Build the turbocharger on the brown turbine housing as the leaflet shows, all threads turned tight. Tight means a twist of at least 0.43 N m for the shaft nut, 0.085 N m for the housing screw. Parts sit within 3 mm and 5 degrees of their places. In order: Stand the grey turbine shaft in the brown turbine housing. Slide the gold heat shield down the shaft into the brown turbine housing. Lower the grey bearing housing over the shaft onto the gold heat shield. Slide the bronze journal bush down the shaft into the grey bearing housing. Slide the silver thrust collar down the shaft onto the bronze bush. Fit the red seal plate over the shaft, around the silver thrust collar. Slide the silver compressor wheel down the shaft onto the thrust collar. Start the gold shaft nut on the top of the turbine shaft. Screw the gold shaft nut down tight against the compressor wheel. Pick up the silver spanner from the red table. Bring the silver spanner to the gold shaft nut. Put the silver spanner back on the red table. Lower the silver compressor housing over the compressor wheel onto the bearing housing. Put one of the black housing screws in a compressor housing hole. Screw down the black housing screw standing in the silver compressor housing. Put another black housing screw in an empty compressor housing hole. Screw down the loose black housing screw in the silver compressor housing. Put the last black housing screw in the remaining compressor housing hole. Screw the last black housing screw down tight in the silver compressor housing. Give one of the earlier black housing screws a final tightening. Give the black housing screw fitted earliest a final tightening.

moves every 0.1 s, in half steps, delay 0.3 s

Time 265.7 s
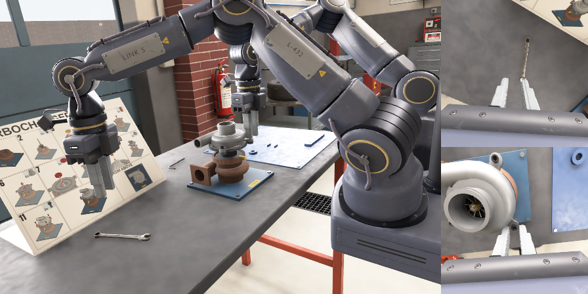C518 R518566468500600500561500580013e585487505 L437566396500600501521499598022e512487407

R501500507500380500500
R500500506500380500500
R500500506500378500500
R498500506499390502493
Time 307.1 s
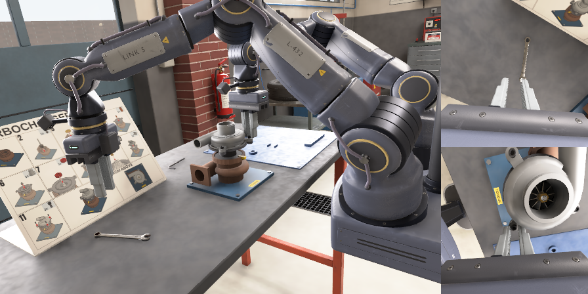C518 R518567470500600500432500573009e582497514 L437566396500600501521499598022e512487407

R502500494500602500500
R502500494500602500500
R500500496500602500500
R500498496500596500500
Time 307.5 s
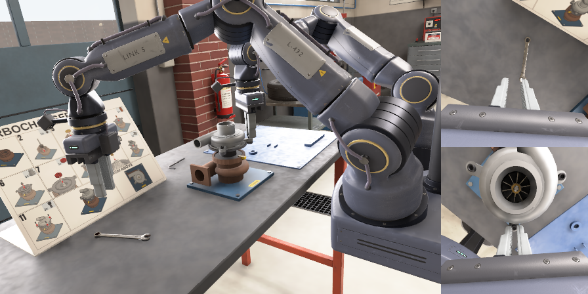C518 R518567469500600500493500600008e584492510 L437566396500600501521499598022e512487407

R501498498502564501500
hold
hold
hold
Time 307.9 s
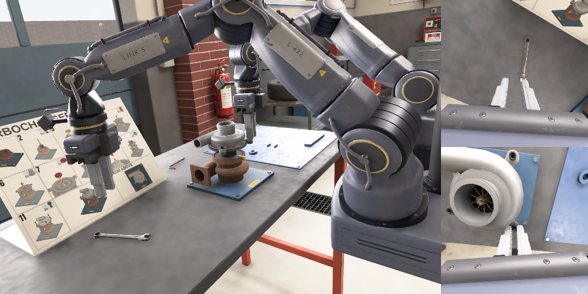C518 R518567468500600500556500583008e584488505 L437566396500600501521499598022e512487407

R502498501500496500510
R504498502500484500505
R503500503500450500500
R504500506499416502500
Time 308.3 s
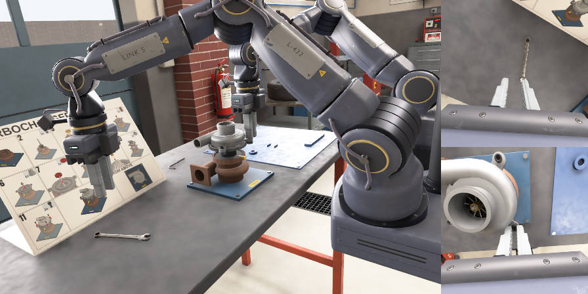C518 R518567468500600500560500580008e584488505 L437566396500600501521499598022e512487407

R504500506499396502500
R505498504500392500500e493532527
R503498503500394500500
R502500505500394500500
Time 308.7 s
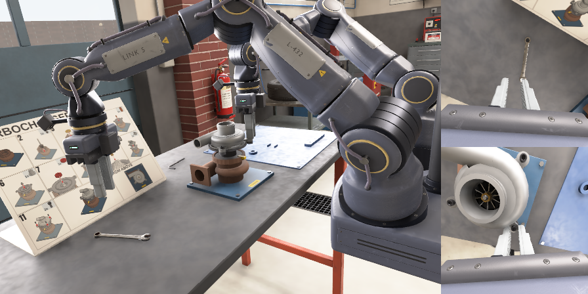C518 R518567469500600500513500599013e584491509 L437566396500600501521499598022e512487407

R500498506500392500500
R498498504500400500487
R501498503500442500500
R503500499499490502500
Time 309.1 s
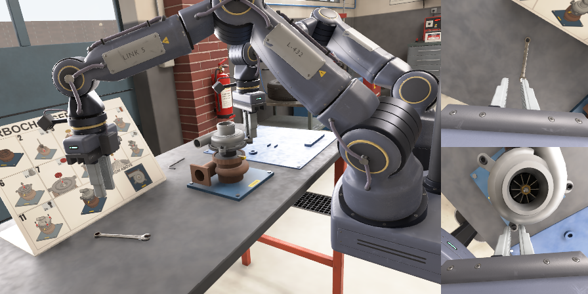C518 R518567470500600500441500581013e582497513 L437566396500600501521499598022e512487407

R505498498500544500500
R504498495500584500500
R504500495500604500500
R503500497500610500500
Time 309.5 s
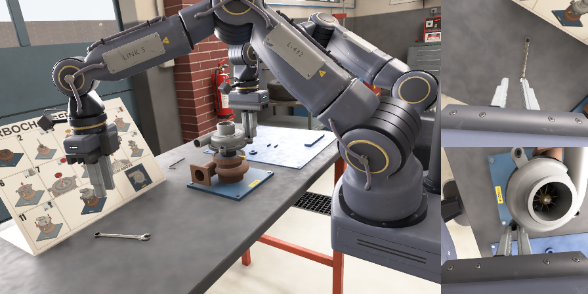C518 R518567470500600500431500572007e582498514 L437566396500600501521499598022e512487407

R503500497500610500500e503478482
R502500496500610500500
R501500498502610501500
R501500498500604500500
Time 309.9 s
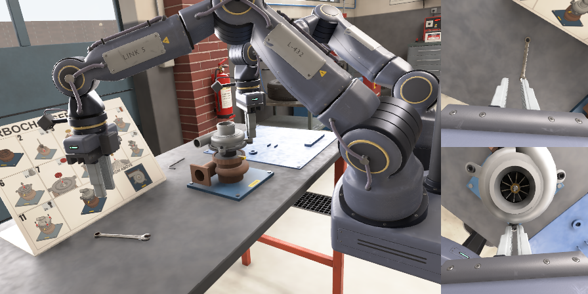C518 R518566469500600499497501600008e583493510 L437566396500600501521499598022e512487407

R503500499500568500500
hold
R504500500500504500500
hold
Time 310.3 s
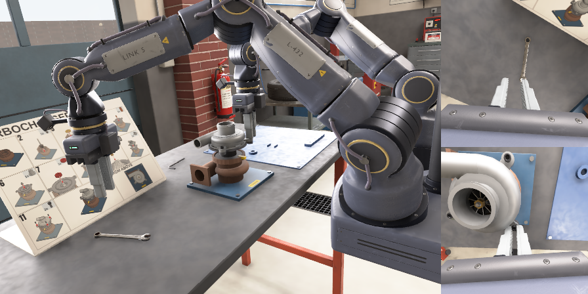C518 R518566468500600500559500581007e584488506 L437566396500600501521499598022e512487407

R504500502500498500510
R504500502500494500506
R504500502500484500500
R504500502500450500500
R505498504500414500500
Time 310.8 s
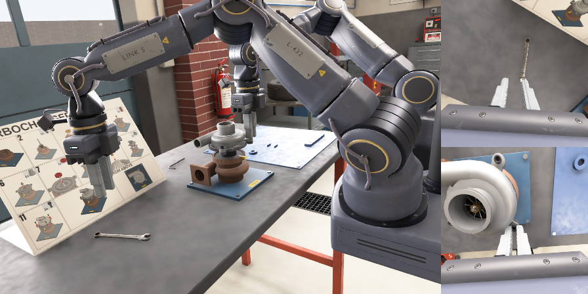C518 R518566468500600500560500580007e584488506 L437566396500600501521499598022e512487407

R505498504500396500500
R504498506500394500500
R502500505500392500500
R500500506500390500500
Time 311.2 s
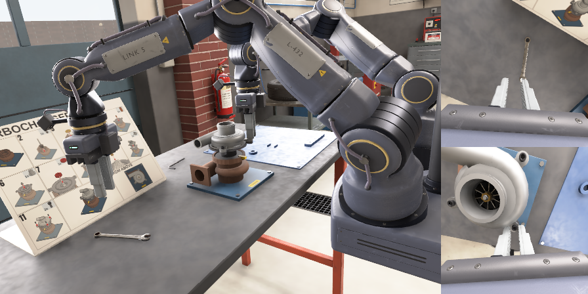C518 R518566469500600500514500599013e584491509 L437566396500600501521499598022e512487407

R498498504499390502500e490534524
R500498504499400502487
R501498503500440500500
R502500501500488500500
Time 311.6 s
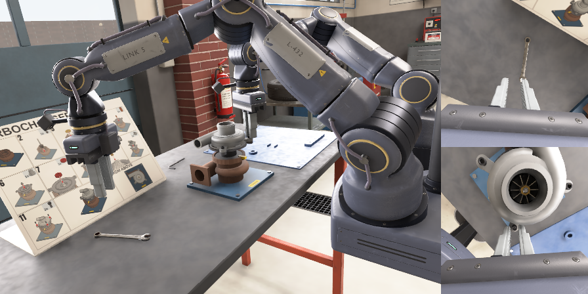C518 R518567470500600500442500581013e582497513 L437566396500600501521499598022e512487407

R503498497500544500500
R506498496500586500500
R504500495500606500500
R504500495500610500500
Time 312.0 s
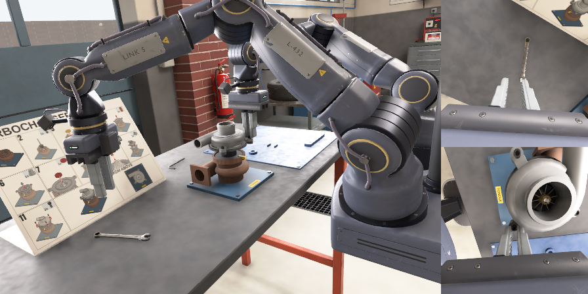C518 R518566470500600500430500572008e582498514 L437566396500600501521499598022e512487407

R504500495500608500500
R503500497500610500500
R501500498500612500500
R501500498500602500500
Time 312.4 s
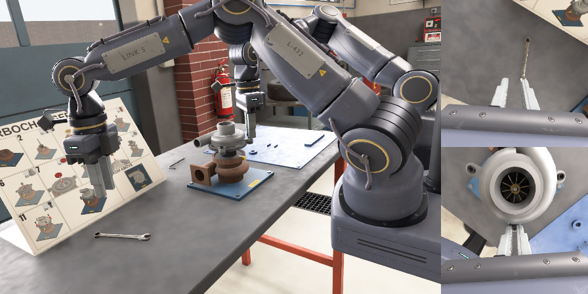C518 R518566469500600500496500600008e584492510 L437566396500600501521499598022e512487407

R502500501500570500500e498492488
hold
hold
hold
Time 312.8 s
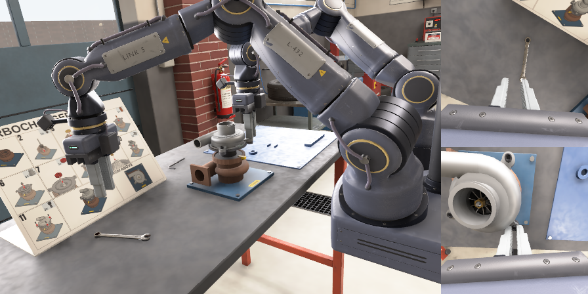C518 R518566468500600500559500580007e584488506 L437566396500600501521499598022e512487407

R503500499500500500513
hold
R503498499
hold
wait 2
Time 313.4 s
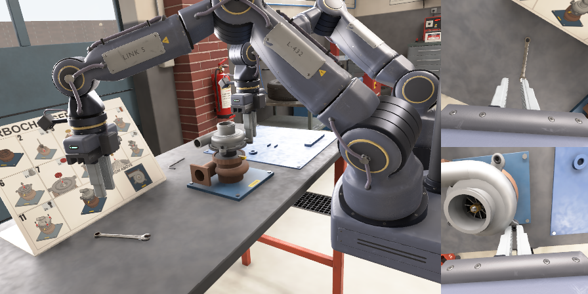C518 R518566468500600500561500579007e584488506 L437566396500600501521499598022e512487407

hold
hold
R504470502
R503442499500496500497
R496422494500478500500
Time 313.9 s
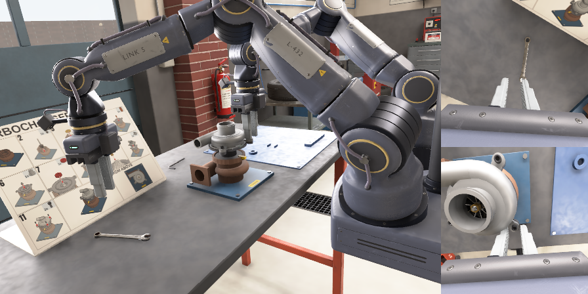C518 R518566468500600500561500579020e584488506 L437566396500600501521499598022e512487407

R488426486500456500500
R479448478500432500500
R474478474500416500500
R472496473500410500500
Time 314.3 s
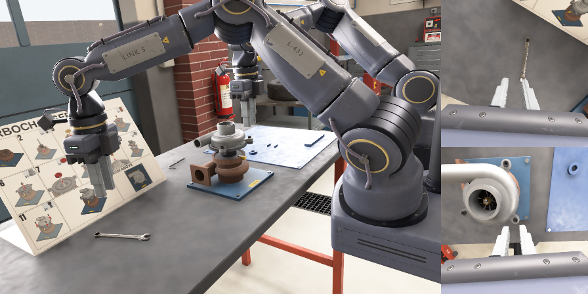C518 R517553467500600500548500587017e585486504 L437566396500600501521499598022e512487407

R470498472500408500500
R470498472500408500500
R473500471499408502500
R473500471499408502500
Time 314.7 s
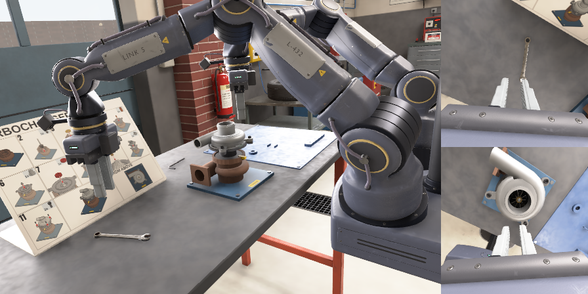C518 R510550462500600500489500599017e578491502 L437566396500600501521499598022e512487407

R470500472499406502500
R470498472500406500500
R472500473500410500500
R474510474499412502500
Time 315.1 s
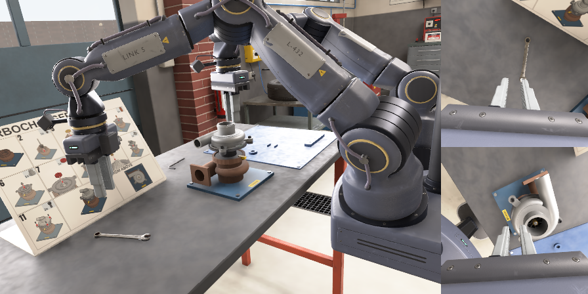C518 R504550456500600500431500572017e570497498 L437566396500600501521499598022e512487407

R475524477501418503500
R485544483501444503500
R495558491500474500500
R500562500
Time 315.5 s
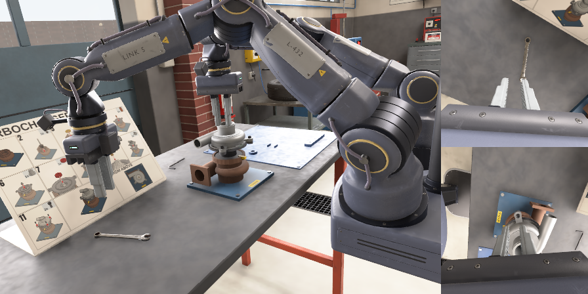C518 R498553450500600500402500519017e563503493 L437566396500600501521499598022e512487407

R502552501
R504534500
R504514502499500502483
hold
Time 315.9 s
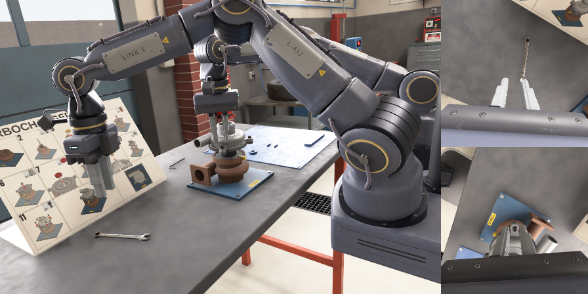C518 R497565449501600500400501507017e561508494 L437566396500600501521499598022e512487407

hold
hold
hold
hold
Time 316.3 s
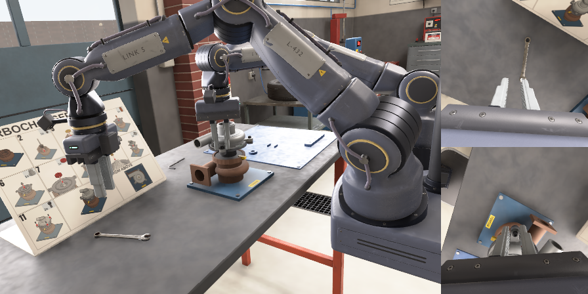C518 R497567449500600500400500507009e561509495 L437566396500600501521499598022e512487407

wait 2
R500498500500548500500
R497498501500594500500
R497498503500616500500
R501498503500614500500
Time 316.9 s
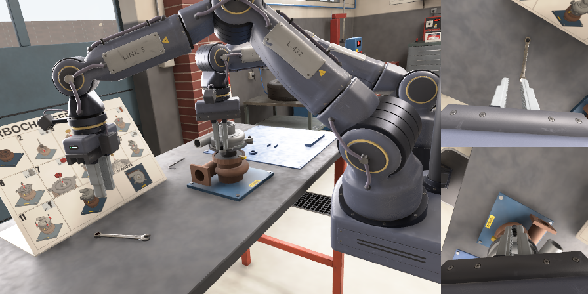C518 R497567449500600500402500518008e561508495 L437566396500600501521499598022e512487407

R503498503500610500500
R503498503500610500500
R502498505498610499500
R502498505500602500500
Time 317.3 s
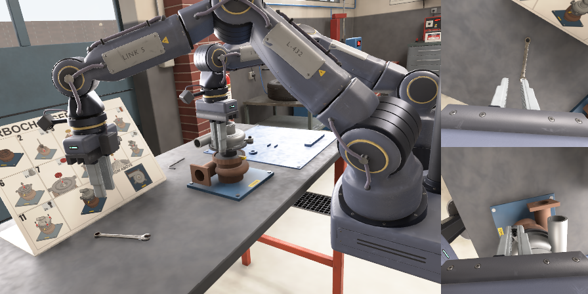C518 R495567450500600500443500582008e562505493 L437566396500600501521499598022e512487407

R504498502500566500500
R504498502500530500500
hold
R503498499
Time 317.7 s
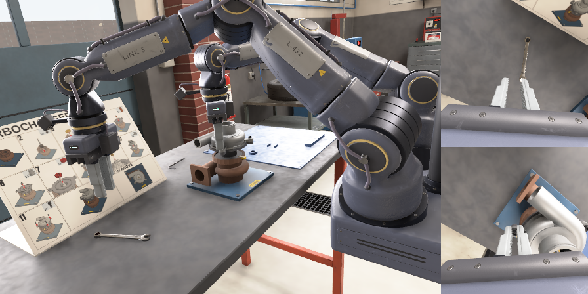C518 R495567451500600500504500600008e563502491 L437566396500600501521499598022e512487407

R503498499500500500510
R503498499500496500505
R503498499500484500500
R503498497500450500500
R503498497500416500500
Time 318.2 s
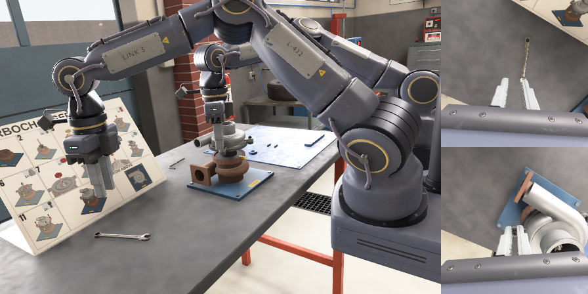C518 R495567451500600500506500600011e563502491 L437566396500600501521499598022e512487407

R504498495500396500500
R506498496500392500500
R508498497500390500500
R508498497499394502500
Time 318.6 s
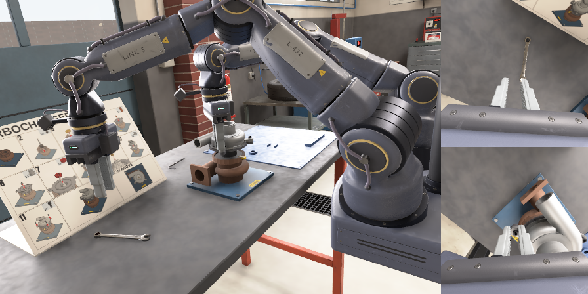C518 R495567450500600500458500591013e562504492 L437566396500600501521499598022e512487407

R508500497500394500500
R507500499500400500487
R504500500500438500500
R503500499500490500500
